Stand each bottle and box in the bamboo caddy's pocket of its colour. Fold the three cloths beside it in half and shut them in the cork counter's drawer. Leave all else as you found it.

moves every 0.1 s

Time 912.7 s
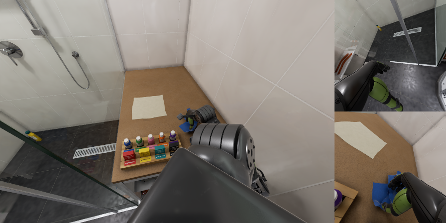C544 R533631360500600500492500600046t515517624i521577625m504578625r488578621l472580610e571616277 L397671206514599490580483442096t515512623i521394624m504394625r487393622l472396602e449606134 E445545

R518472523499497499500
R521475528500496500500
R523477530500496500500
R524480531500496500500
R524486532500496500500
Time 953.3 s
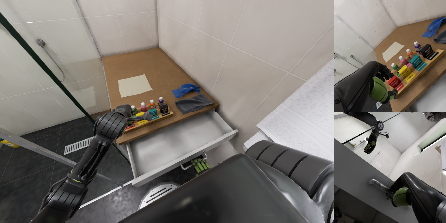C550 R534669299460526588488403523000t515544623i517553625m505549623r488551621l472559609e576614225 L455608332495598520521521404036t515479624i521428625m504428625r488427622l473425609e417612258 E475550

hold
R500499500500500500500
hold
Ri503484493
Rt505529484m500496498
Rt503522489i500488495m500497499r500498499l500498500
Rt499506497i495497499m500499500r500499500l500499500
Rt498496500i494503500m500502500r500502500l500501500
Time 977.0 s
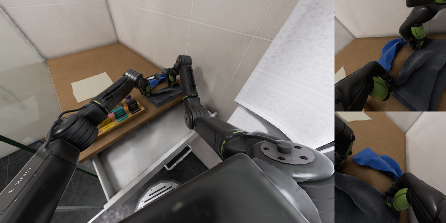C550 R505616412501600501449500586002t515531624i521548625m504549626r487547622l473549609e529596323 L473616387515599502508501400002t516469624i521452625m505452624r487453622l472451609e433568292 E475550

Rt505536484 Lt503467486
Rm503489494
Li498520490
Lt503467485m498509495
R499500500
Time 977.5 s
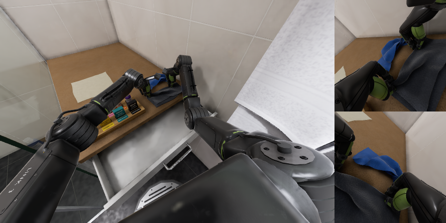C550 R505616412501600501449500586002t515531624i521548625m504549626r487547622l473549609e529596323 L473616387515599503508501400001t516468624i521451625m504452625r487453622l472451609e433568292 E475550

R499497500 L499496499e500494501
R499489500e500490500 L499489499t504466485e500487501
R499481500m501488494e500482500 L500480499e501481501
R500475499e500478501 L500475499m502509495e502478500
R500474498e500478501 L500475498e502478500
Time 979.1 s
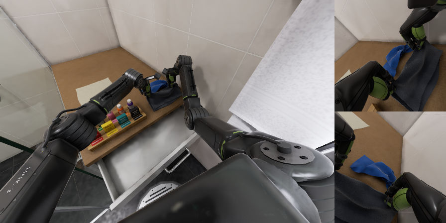C550 R505616411501600501449500586002t515532624i521548625m505549626r487547622l473549609e529595322 L473616386515599503508501400001t516467624i521451625m503453625r487453622l472451609e432566291 E475550

R499474498e500477502 L500474498e502477501
R499473498e500476502 L499473498e502478501
R500476499e500477502 L499476498e502479500
R500479499e500479501 L500480498e503480500
R500481498e500480501 L500481498e503481500
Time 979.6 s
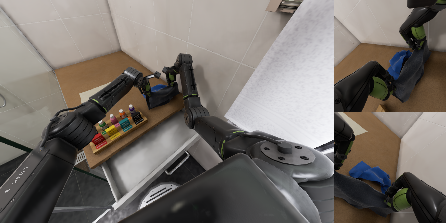C550 R505614412501600501449500586002t515532624i521548625m505549626r487547622l473549609e529595323 L473614386515599503508502400001t516467624i521450625m503453625r487453622l472451609e432566291 E475550

R500481498e500480501 L500481498e503482500
R499485498e500481500 L499485497e504484500
R499492498e500488500 L499492497e504490500
hold
R500500498 L500500498
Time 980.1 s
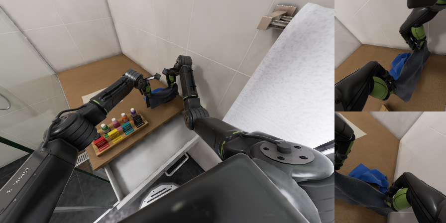C550 R505616411501600501449500586002t515532624i521548625m505549626r487547622l473549609e530596322 L473617386515599502508501400001t516467624i521450625m503453625r487453622l472451609e432567291 E475550

hold
hold
hold
B493499503
B479498508
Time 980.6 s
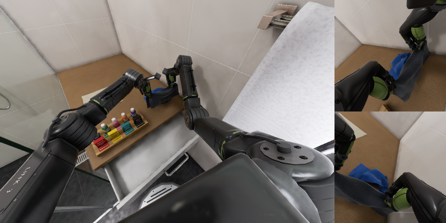C550 R505616411501600501449500586002t515532624i521548625m505549626r487547622l473549609e530596321 L473617386515599502508501400001t516467624i521450625m503453625r487453622l472451609e433567290 E475550

B464496513
Rt504536484 B453495517
B449494519
B452494518
Lt504466485 B461495514
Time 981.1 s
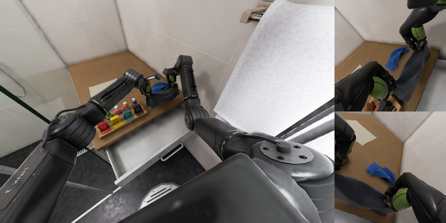C550 R505615411501600501449499586002t515532624i521548625m505549626r487547622l473549609e530596321 L473615386515599503508502400001t515467624i521450625m503453625r487453622l472451609e433567289 E475550

B476497509
hold
Lm503510495
hold
hold
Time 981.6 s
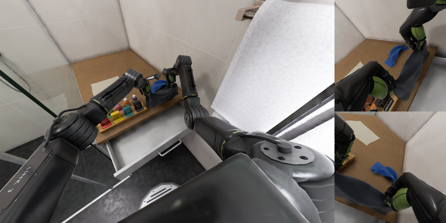C550 R504617412502600500449500586002t515532624i521548625m505549626r487547622l473549609e530595322 L472617386515599502508501400001t515467624i521450625m502453625r487453622l472451609e433567290 E475550

hold
hold
hold
hold
hold
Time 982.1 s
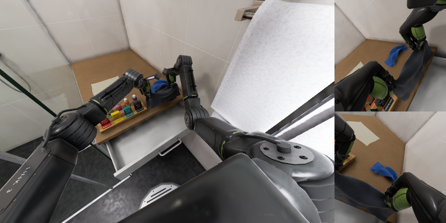C550 R505616412501600501449500586002t515532624i521548625m505549626r487547622l473549609e529596323 L473616386515599503508502400001t515467624i521450625m502453625r487453622l472451609e432567291 E475550

hold
R502499490500501500500e506507496 L501499490
R505500480501502500500e514516491 L504501481501501500500e482503496
R508503472501502499500e521523486 L506503473
R508503468501503499500e526523484 L507503469500502499500
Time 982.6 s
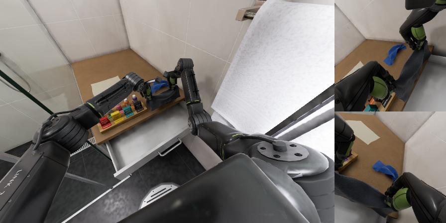C550 R507617404502600502451499587002t515532624i521548625m505549626r487547622l473549609e535603318 L474617380515599504507503400001t515467624i521450625m502453625r487453622l472451609e425569289 E475550

R508505466501503500500e526522481 L507505467500502499500
R509505466501503500500e519521479 L507504468500502499500
R509505466501503500500 L507505468500502499500
R509504466501503500500 L507506468
R509506467501503499500 L507507469500502500500
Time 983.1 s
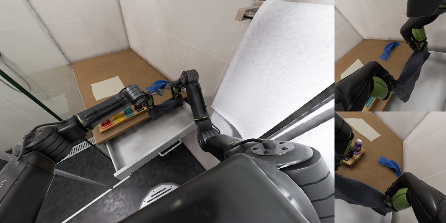C550 R511620387502600505457497590002t515532624i521548625m505549626r487547622l473549609e545615305 L478620363517599504504503400001t515467624i521450625m502453625r487453622l472451609e413574284 E475550

R509510469500503499500 L508510470500502500500
R509515472 L508514473
R509519475 L508519476
R508523478500500500500 L508524479
R508525480 L508526480e501515493
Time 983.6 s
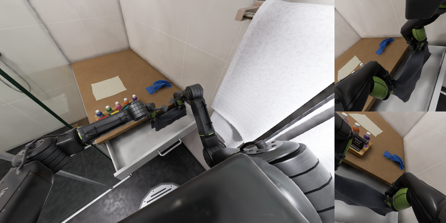C550 R516630372503600505459496591002t515532624i521548625m505549626r487547622l473549609e550623290 L482630349517598504502503400001t515467624i521450625m502453625r487453622l472451609e410582279 E475550

R508526481 L508527480e501514493
R508526481e514507473 L508526481
R506521484e514504480 L507521485
R504513489 L504514489
R502506494 L502506494
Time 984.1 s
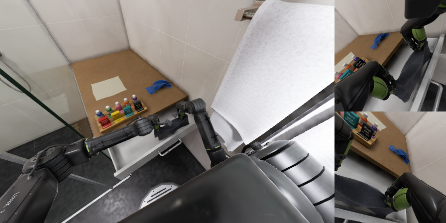C550 R520642364503600505459497591002t515532624i521548625m505549626r487547622l473549609e556627277 L486642341517598504502503400001t515467624i521450625m502453625r487453622l472451609e411589276 E475550

L500501498
L499499499
hold
hold
hold
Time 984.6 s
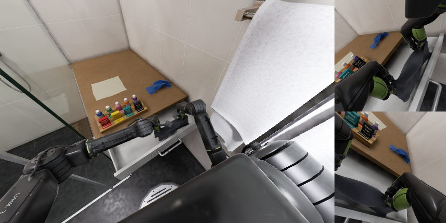C550 R520643364503600505459497591002t515532624i521548625m505549626r487547622l473549609e557627277 L486643341517598504502503400001t515467624i521450625m502453625r487453622l472451609e411590275 E475550

hold
L499499500
hold
hold
L500498499
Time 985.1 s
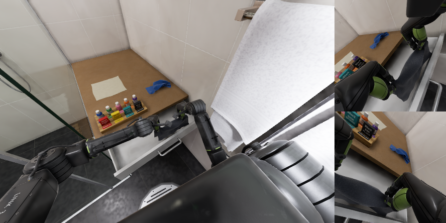C550 R520643364503600505459497591002t515532624i521548625m505549626r487547622l473549609e557627277 L486643341517598504502503400001t515467624i521450625m502453625r487453622l472451609e411590276 E475550

hold
hold
hold
hold
hold
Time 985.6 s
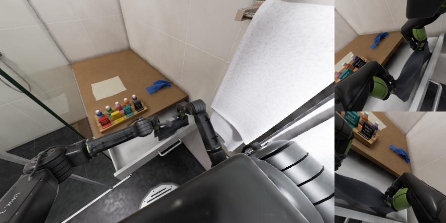C550 R520643364503600505459497591002t515532624i521548625m505549626r487547622l473549609e557627277 L486643341517598504502503400001t515467624i521450625m502453625r487453622l472451609e411590276 E475550

R499503500 L499504499
R498509501 L498509500
R497514501 L497514501
R496517501 L497517501500499500500
R495518502501499500500 L496518501
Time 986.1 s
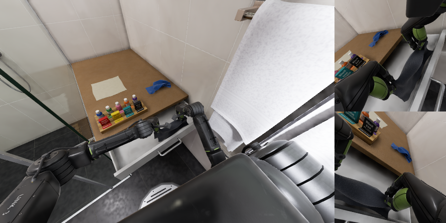C550 R519649365503600505459497591002t515532624i521548625m505549626r487547622l473549609e556627275 L485649342517598504503503400001t515467624i521450625m502453625r487453622l472451609e412592274 E475550

R496518502e505499500 L496518502501499500500
R496518503e510497504 L496518503501498500500
R495517504501499500500e506498504 L495517503
R494516505502498501500 L494517504503498500500
R493515505503497502500 L492516505505497500500
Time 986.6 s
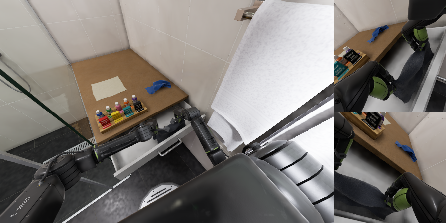C550 R516660368503600507457495590002t515532624i521548625m505549626r487547622l473549609e558627276 L483659344517598506506505400001t515467624i521450625m502453625r487453622l472451609e414597272 E475550

R492515506504497502500 L492515505505497500500
R492515507505497502500 L492514505505497500500e504507496
R491514508505497502500 L492515506506497501500
R491513508504497503500 L492514507506497501500
R491513509505497503500 L492514507506496501500
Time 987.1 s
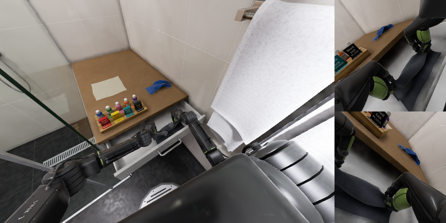C550 R512668373498599514452486587002t515532624i521549625m505549627r487547622l473549609e557627276 L479668349516597517511515402001t515467624i521450626m502453625r487453622l472451609e417602269 E475550

R492512509506497503500 L491512508506495502500
R491512509505496503500 L491512508506495502500
R491511510505496503500 L491511508506495502500
R493508508505498503500 L493509506505496502500
R495505505503499502500 L496505504504498501500
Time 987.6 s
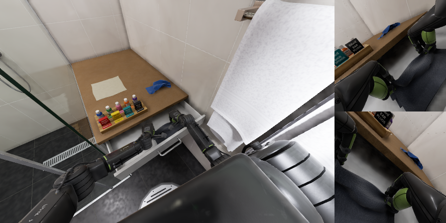C550 R508675378492597523448477582002t515532624i521549625m505549627r487547622l473549609e557626280 L475674354511596527518525405000t515467624i521450626m502453625r487453622l472451609e423607266 E475550

R497502502502499501500 L497502502
hold
hold
hold
R502493496499501500500 L501494497
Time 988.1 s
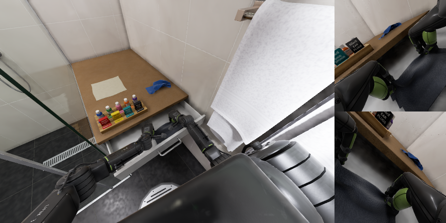C550 R507676380491596525448474581002t515533624i521549625m505549627r487547622l473549609e557626280 L474676355510595530519527406000t515467624i521450626m502453625r487453622l472451609e423608266 E475550

R503488494498501499500 L503489495498501500500
R505484491497502498500 L504484493497502499500e489491505
R507480489496502498500 L506480491496503498500
R507478488496502498500 L506479490496504499500
R508478489497503498500 L506479491496504499500
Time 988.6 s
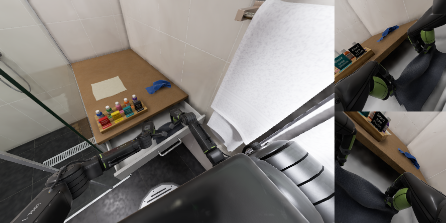C550 R510667375494598520450480584002t515532624i521549625m505549627r487547622l473549609e559627277 L476667351512596524515522404000t515467624i521450626m502453625r487453622l472451609e418604268 E475550

R508479489496503497500 L507479491496503498500
R507479489496503497500 L507479490495503498500
R507479489496503498500 L507479489495503499500
R507479488496502498500t504536484 L507479489495503499500e493487508
R507479488495502497500 L508479489494503499500
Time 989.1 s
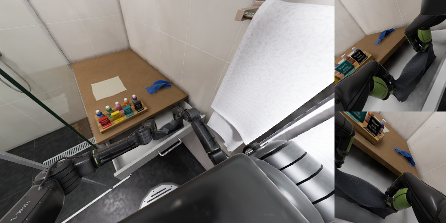C550 R514656369499599513454488588002t515532624i521549625m505549627r487547622l473549609e560627275 L480657346516598515510513401000t515467624i521450626m502453625r487453622l472451609e413598270 E475550

R507479489495503497500 L508479489494503500500
R508481488496503498500 L508481488494503500500
R509484486496502498500 L509484486495502499500
R510489483 L510489484497501499500
R510494482 L511494482
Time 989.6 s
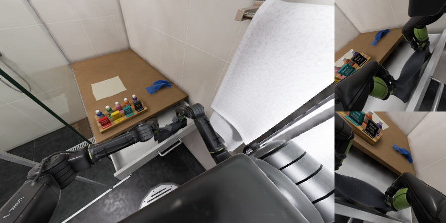C550 R519648361503600505457496590002t515532625i521549625m505549627r487547622l473549609e563626274 L485648338517598505506504400000t515467624i521450625m502453625r487453622l472451609e411595272 E475550

R509497484 L510497484
R507498489 L507499489
R503499494 L503499494
hold
hold
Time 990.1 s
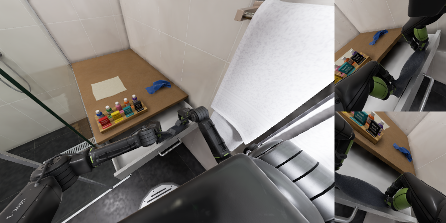C550 R522647357503600505457496590002t515532625i521549625m505549627r487547622l473549609e566626270 L488647334517598505506504400000t515467624i521450625m502453625r487453622l472451609e412596272 E475550

hold
R500498499
hold
hold
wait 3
R500503499500501500500 L499503499e500498502
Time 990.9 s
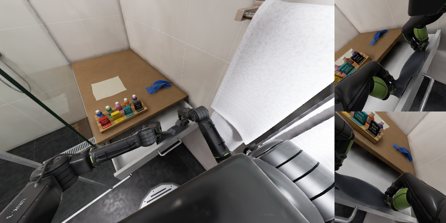C550 R522647357503600505457497590002t515532625i521549625m505549627r487547622l473549609e566626270 L488647334517598504506504400000t515467624i521450625m502453625r487453622l472451609e412596272 E475550

R499508499 L499508499
R498512500 L499512500
R498513501 L498513501
R496512504502500500500 L495512504502500500500
R493509507503499501500 L492510508503499500500
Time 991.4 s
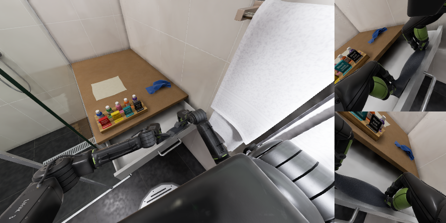C550 R521654358503600506458496591002t515532625i521549625m505549627r487547622l473549609e564627269 L487654335517598506506505400000t515467624i521450625m502453625r487453622l472451609e413598271 E475550

R492507510504498502500 L491508510504498500500
R491507511504498502500 L491507511504498500500
R491507511504498502500 L491507510504498501500
R491507511504498502500 L491508509505498501500
R491508510504499502500 L492508509505498500500
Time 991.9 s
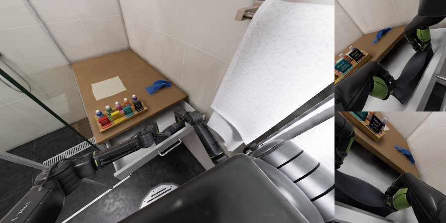C550 R517658364499599512455489589002t515532625i521549625m505549627r487547622l473549609e562627271 L483658341516598512509511401000t515467624i521450626m502453625r487453622l472451609e413600269 E475550

R492508509503499502500 L491509509505497500500e503503498
R492509510503498502500 L492509509505497501500
R492509510504498502500 L492509508505498501500
R492510509504498502500 L493510508505498501500
R492510509504498502500 L493510508504497501500
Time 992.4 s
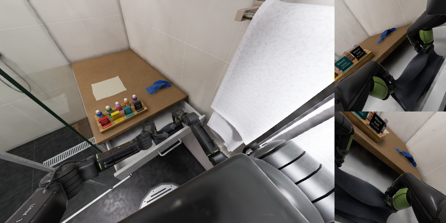C550 R513664370495598518453482586002t515533625i521549625m505549627r487547622l473549609e560627273 L479664347514597522513520403000t515467624i521450626m502453625r487453622l472451609e415603267 E475550

R493510509504498502500 L494510507504497501500
R493510508503498502500 L493511507504497502500
R493511508503497501500 L493512507503497502500
R493512508503497501500 L494511507503497501500
R494512508503498502500 L494512507503498501500
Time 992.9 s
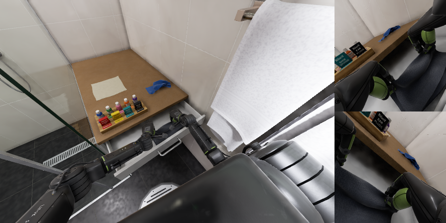C550 R509671377491597524449475582002t515533625i521549625m505549627r487547622l473549609e559626278 L475671353510595529518527406000t515467624i521450626m502453626r487453622l472451609e421607266 E475550

R494511507503499502500 L493512507503498501500
R495508506502499501500 L495509505503499500500
R496506503501499501500 L496506503
R498502501
hold
